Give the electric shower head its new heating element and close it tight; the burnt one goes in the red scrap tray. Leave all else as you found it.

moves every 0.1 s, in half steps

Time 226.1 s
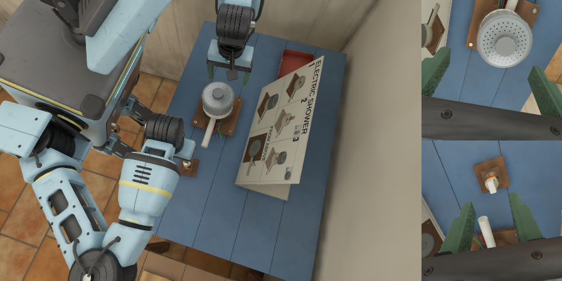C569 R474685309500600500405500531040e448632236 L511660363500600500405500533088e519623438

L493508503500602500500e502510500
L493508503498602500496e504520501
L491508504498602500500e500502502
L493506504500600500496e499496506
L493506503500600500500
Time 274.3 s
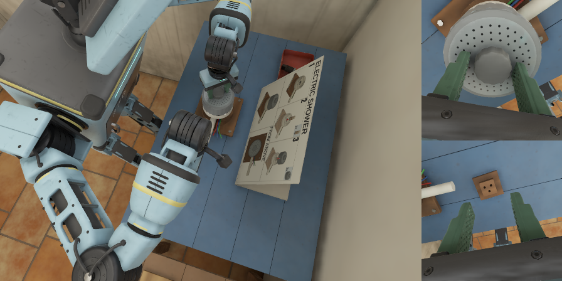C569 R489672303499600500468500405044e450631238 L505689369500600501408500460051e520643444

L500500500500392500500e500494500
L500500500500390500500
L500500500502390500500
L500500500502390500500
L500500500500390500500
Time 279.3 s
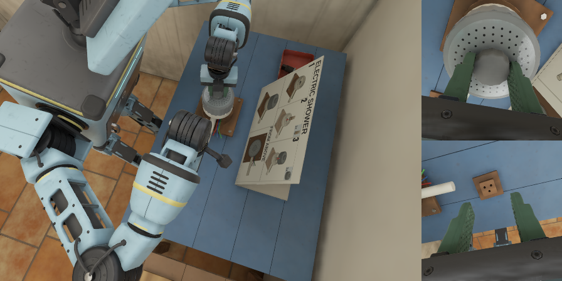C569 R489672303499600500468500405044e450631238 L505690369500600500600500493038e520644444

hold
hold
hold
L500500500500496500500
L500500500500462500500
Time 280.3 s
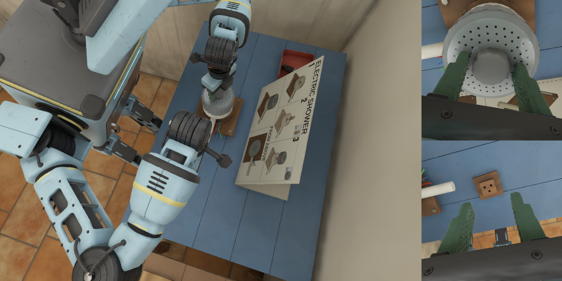C569 R489672303499600500468500405044e450631238 L505690369500600499559500581051e520644444

L500500500502392500500
L500500500500394500500
L500500500500428500500
L500500500500472500500
hold
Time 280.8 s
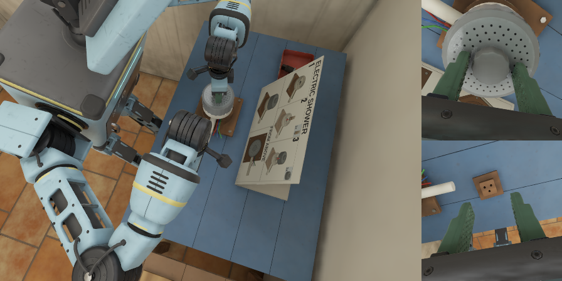C569 R489672303499600500468500405044e450631238 L505690369500600499499501600051e520644444

L500500500500500500460
L500500500500500500460
L500500500500500500460
L500500502502500500490
L500500502502504500490
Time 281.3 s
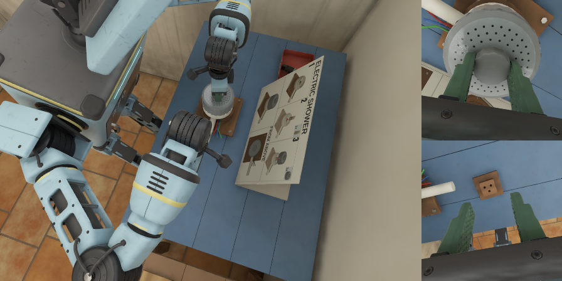C569 R489672303499600500468500405044e450631238 L505690368500600499500501600038e520644444

L500500502502536500490
L500500502500578500500
L500500502500600500500e500496498
L500500502500604500500
L500500502500590500500
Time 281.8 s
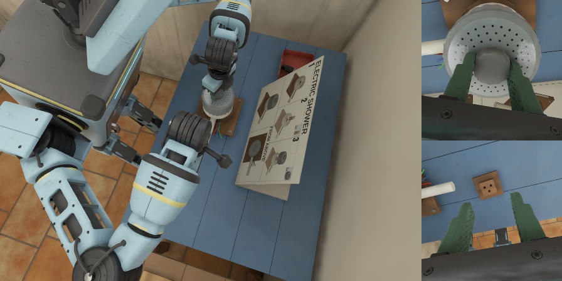C569 R489672303499600500468500405044e450631238 L505690368500600500568500573038e520644444

L500500502500574500500
L500500502500562500500
L500500502498550500500
L501500502498532500500
L502500500500518500500
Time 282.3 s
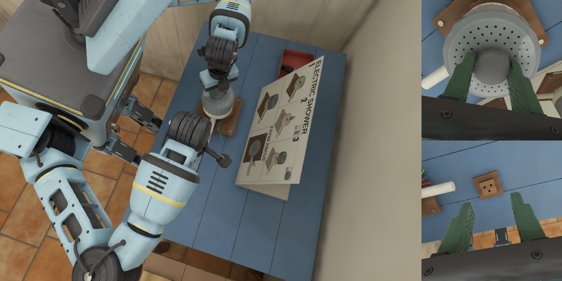C569 R489672303499600500468500405044e450631238 L505690368500600499591500541038e520645444

hold
hold
L500500502500506500527
hold
hold
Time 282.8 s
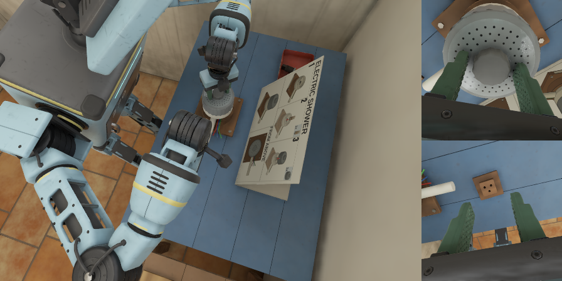C569 R489672303499600500468500405044e450631238 L505690368500600500592500538061e520645444

hold
hold
hold
L500490500e500486500
L502464500
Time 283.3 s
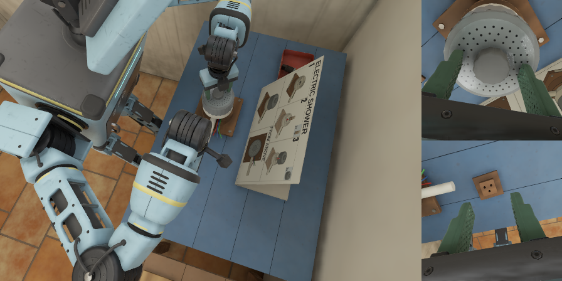C569 R489672303499600500468500405044e450631238 L505688369500600500593500537065e520644444

L506442512500500500503
L514434536
L526436564500500498505
L534452586
L536466594502500500505
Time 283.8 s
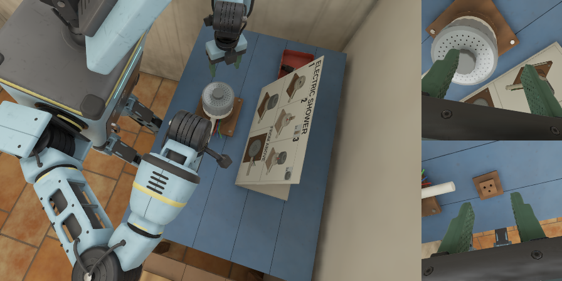C569 R489672303499600500468500405044e450630238 L511673384501600500593500537078e516636457

L534472592
L531474581500500500500e457492572
L526480564e462490557
L517488543
L508494518
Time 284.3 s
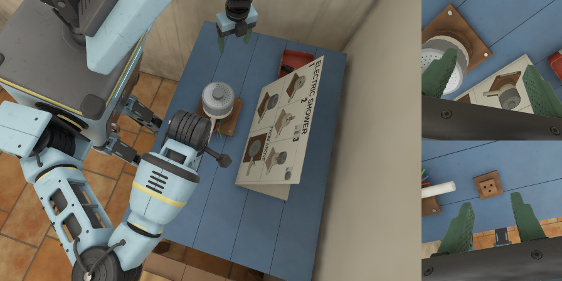C569 R489672303500600500468500405044e450630238 L517667401500600500593500537078e505635474

L501500504502500500503
hold
hold
hold
hold
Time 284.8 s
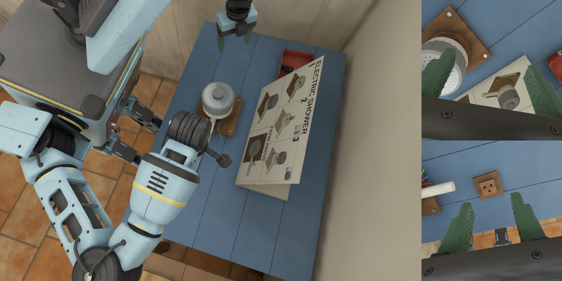C569 R489672303499600500468500405044e450631238 L517667401500600500593500537081e505635474

hold
hold
hold
hold
hold
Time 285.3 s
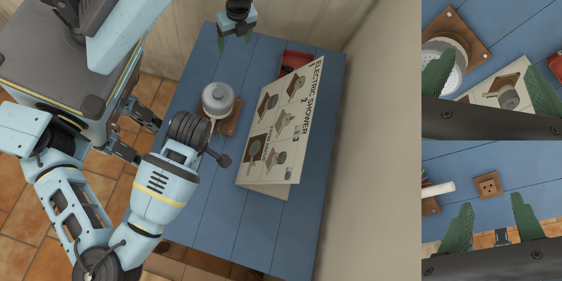C569 R489672303499600500468500405044e450631238 L517667401500600500593500537081e505635474

done
